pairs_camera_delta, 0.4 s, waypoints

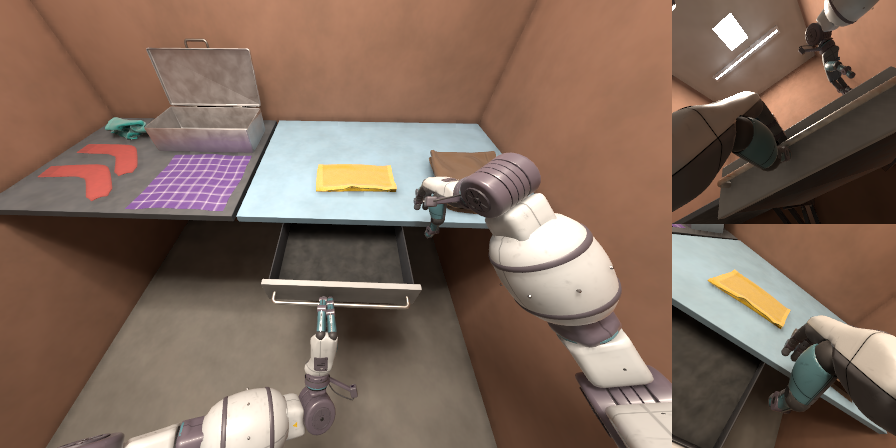R 244 -18 619, 0 61 79, -1 -79 61, 75, tips 21 10 153, 30 106 155, 6 106 154. L -20 233 649, 4 -73 68, -1 68 73, 2, tips 21 -49 152, 25 -72 153, 6 -72 154. Base. Head 3 49. Camera 1406, 0 -66 -75

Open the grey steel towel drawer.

R: position x=+0 y=+0 z=-1 rotation rx=+0.0 ry=+0.0 rz=+0.0 thumb thumb_x=+0 thumb_y=+0 thumb_z=+0 index index_x=+0 index_y=+0 index_z=+0 middle middle_x=+0 middle_y=+0 middle_z=+0 | L: position x=-2 y=+12 z=-10 rotation rx=+0.1 ry=+0.2 rz=-0.2 grip=-2 thumb thumb_x=+6 thumb_y=-34 thumb_z=-17 index index_x=+4 index_y=+22 index_z=-10 middle middle_x=+1 middle_y=+12 middle_z=-6
